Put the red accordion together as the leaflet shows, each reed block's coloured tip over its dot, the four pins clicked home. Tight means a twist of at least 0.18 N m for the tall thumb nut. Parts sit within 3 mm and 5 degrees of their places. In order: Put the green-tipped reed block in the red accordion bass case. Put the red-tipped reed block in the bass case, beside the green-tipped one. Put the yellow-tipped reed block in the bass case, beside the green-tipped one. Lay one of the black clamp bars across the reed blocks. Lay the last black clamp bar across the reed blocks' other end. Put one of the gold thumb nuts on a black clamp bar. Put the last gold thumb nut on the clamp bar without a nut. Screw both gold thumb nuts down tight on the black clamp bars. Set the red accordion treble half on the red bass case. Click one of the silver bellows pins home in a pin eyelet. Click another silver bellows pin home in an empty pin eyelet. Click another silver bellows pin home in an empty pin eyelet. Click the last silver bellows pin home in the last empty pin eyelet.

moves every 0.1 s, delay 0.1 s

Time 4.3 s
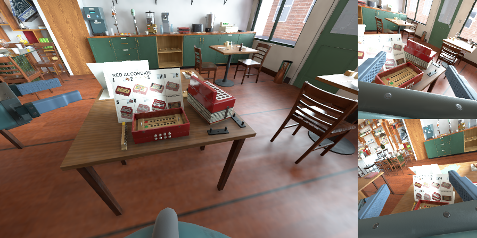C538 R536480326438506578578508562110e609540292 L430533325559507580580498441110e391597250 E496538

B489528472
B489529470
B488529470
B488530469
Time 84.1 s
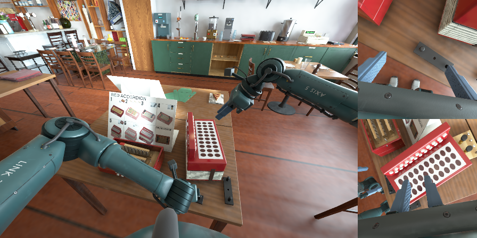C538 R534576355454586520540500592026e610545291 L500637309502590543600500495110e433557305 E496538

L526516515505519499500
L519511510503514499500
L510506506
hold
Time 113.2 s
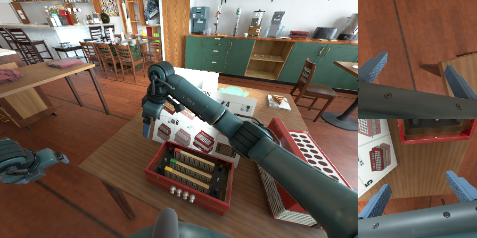C538 R472579349474596506477500403094e545560313 L375613318467587536575501567107e361541234 E496538

R529452504500498499500e518467509
R534456504499494499500e528461508
R540461505499490498500e535457505
R547469505500485498500e540461500 Le500500500
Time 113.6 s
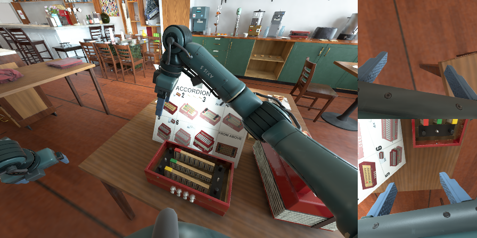C538 R486560351475597504483500401080e556545316 L375613318467587536575501567107e362541234 E496538

R551476505500481497466e541464496
R554481505500478497500e539467493
R555483505500477496500e537470489
R555487505500477496500e532472488
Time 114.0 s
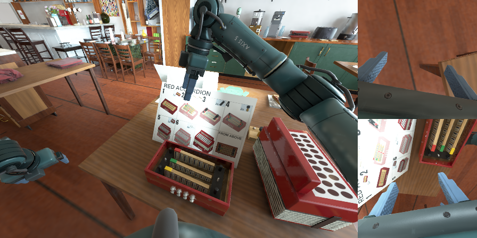C538 R507549353479598498512501401066e573531313 L375613318467587536575501567107e361541234 E496538

R556488506501476496500e531473485
R557490506501476497500e529475484
R557491506501476497500e526476482
R556493506502476497500e523479482
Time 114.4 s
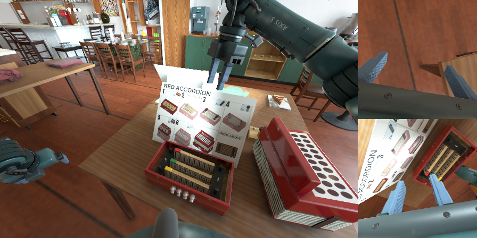C538 R531545355485599493545500411046e585520306 L375613318467587536575501567107e361541234 E496538

R556494506503476497500e520481484
R550496505502479497500e516484485
R545498505502481497500e513486486
R542500506503482498500e512487486
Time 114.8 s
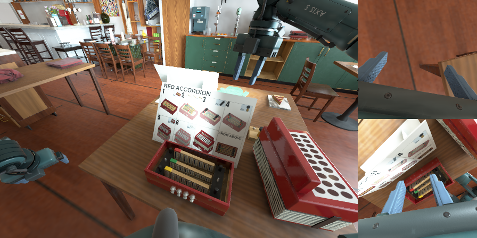C538 R554542358492599492571500430046e593513299 L375613318467587536575501567107e361541234 E496538

R545500506503481498500e512491487
R551502506503479498500e513498490
R555504507503477498500
R556507507503476498500
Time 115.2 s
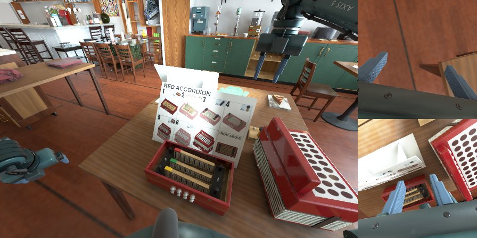C538 R574543361496600495588501453046e598511295 L375613318467587536575501567107e361541234 E496538

R555510507504476499500
R550520507503479499500
R544531507503483499500
R532543506502489499500
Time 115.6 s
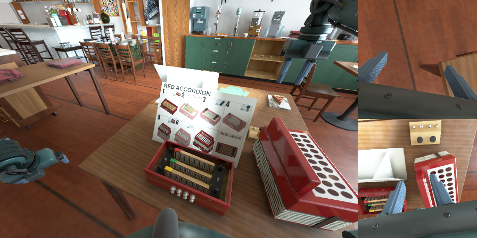C538 R596549364499600498599501483046e604517292 L375613318467587536575501567107e361541234 E496538

R521551505501494499500
R513555504
R510556504
R510556504
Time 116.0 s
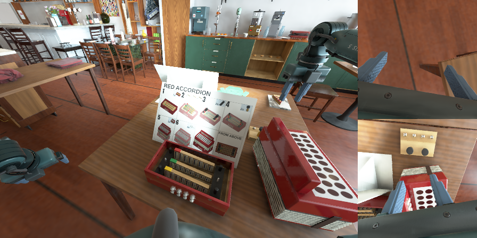C538 R605571366500600500600500491046e608526291 L375613318467587536575501567107e361541234 E496538

R510555504
R510554503
R509552503
R507543503
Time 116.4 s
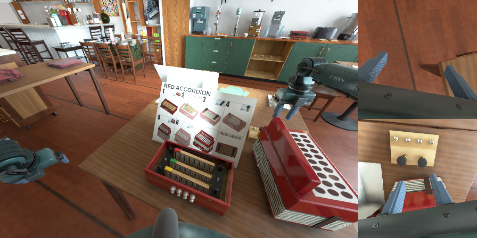C538 R609594367500600500600500491046e608536293 L375613318467587536575501567107e361541234 E496538

R505532503
R503517502
hold
hold
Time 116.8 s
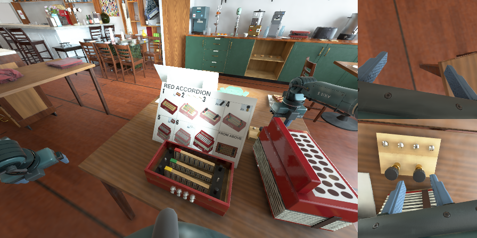C538 R611606368500600500600500491046e607540294 L375613318467587536575501567107e361541234 E496538

hold
hold
R502507501500500500492
R504515501
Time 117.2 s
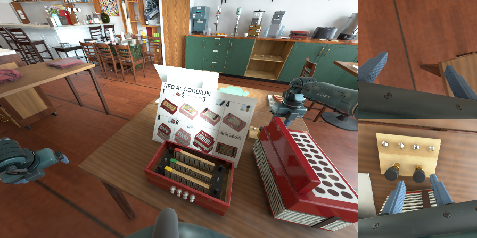C538 R612607369500600500600500491041e607540294 L375613318467587536575501567107e361541234 E496538

R503519501
R501517501
R500509500
R500503500
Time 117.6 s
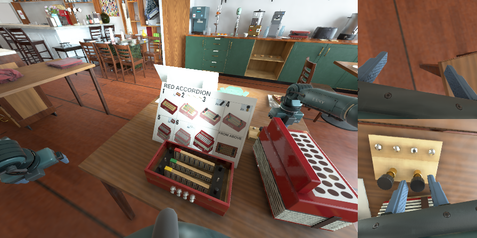C538 R612613369500600500600500491038e606543295 L375613318467587536575501567107e361541234 E496538

hold
hold
R500500500500500500462
hold
hold
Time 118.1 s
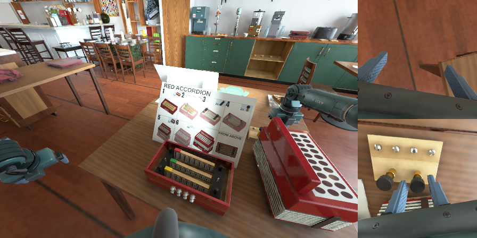C538 R612613369500600500600500491029e606543295 L375613318467587536575501567107e361541234 E496538

hold
hold
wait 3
R500490500
R499478499
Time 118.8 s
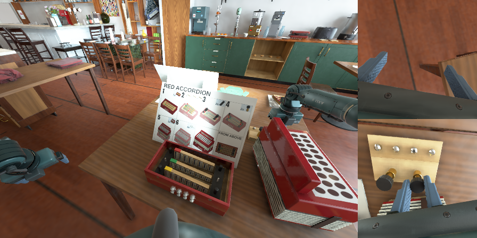C538 R612613369500600500600500491025e606543295 L375613318467587536575501567107e361541234 E496538

R497465496
R497458492
R496452489
R495449488e510478487
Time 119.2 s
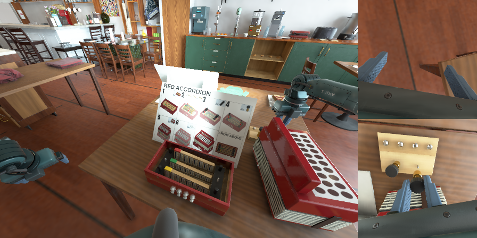C538 R611598366500600500600500491025e610535291 L375613318467587536575501567107e361541234 E496538

R494446488e507476489
R493446487
R489448487
R481452487500499500500
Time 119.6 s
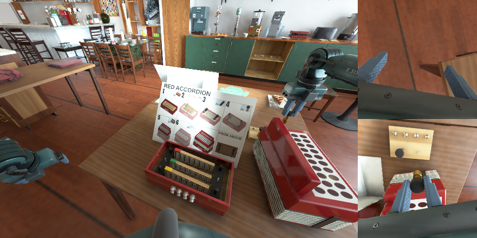C538 R609575361500600500600500491025e613526286 L375613318467587536575501567107e361541234 E496538

R469461487500497500500
R458470487499496500500
R451480488499496500500
R448486489500496501500
